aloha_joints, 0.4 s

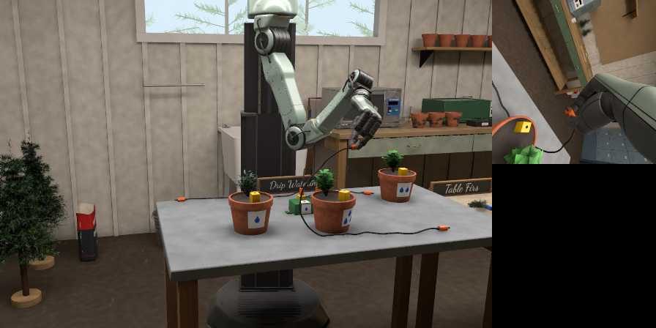R joints -43 18 119 -41 -98 -9, 558 241 299, 28 -47 -84, 93 36 10, 3, tips 18 41 148, 21 73 150, 8 54 76, -14 52 67. Torso joints 725. Base. Camera 1983 -127 543, -98 1 -21, 1 100 0
[-0.757, 0.315, 2.083, -0.715, -1.709, -0.150, 0.02, 0.018, 0.041, 0.148, 0.021, 0.073, 0.150, 0.008, 0.054, 0.076, -0.014, 0.052, 0.067, 0.725, 0.000, 0.000, 0.000]

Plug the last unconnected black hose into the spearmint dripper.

[-0.796, 0.498, 1.730, -0.799, -1.746, 0.129, 0.00, 0.020, 0.057, 0.144, 0.023, 0.057, 0.145, 0.008, 0.053, 0.076, -0.014, 0.051, 0.067, 0.725, 0.000, 0.000, 0.000]
